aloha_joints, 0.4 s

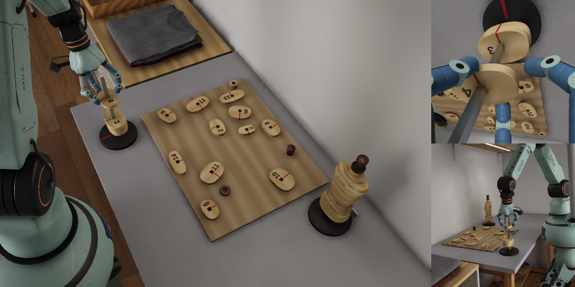R joints -49 27 112 -22 51 34, 309 272 174, 4 -29 -96, 87 48 -11, 56, tips 0 -36 147, 29 16 146, -33 19 146. Torso joints 311. Base. Camera 3 -503 961, 43 43 -80, 73 -68 2
[-0.848, 0.471, 1.949, -0.376, 0.899, 0.601, 0.39, 0.000, -0.036, 0.147, 0.029, 0.016, 0.146, -0.033, 0.019, 0.146, 0.311, 0.000, 0.000, 0.000]

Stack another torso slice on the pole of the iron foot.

[-0.843, 0.604, 1.953, -0.432, 0.782, 0.673, 0.29, 0.000, -0.033, 0.146, 0.029, 0.016, 0.146, -0.031, 0.015, 0.146, 0.311, 0.000, 0.000, 0.000]
